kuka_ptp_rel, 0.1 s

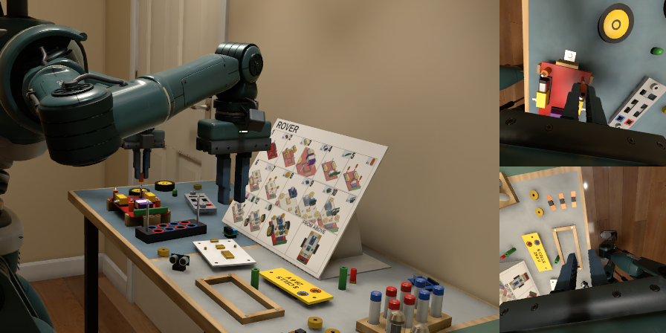R joints 116 102 -103 128 -86 103 -68, 280 -420 221, 0 0 -100, -100 -10 0, 19. L joints 77 69 -91 117 -100 81 -40, 385 299 92, 0 0 -100, 100 1 0, 11. Torso joints 406. Base. Camera -180 -1287 471, 48 85 -20, 87 -48 5

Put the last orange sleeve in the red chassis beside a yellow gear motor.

L: PTP_REL {A1 -0.32, A2 -0.16, A3 -0.13, A4 -0.19, A5 -0.29, A6 -0.32, A7 0.03}
L: GRIP(0.0)
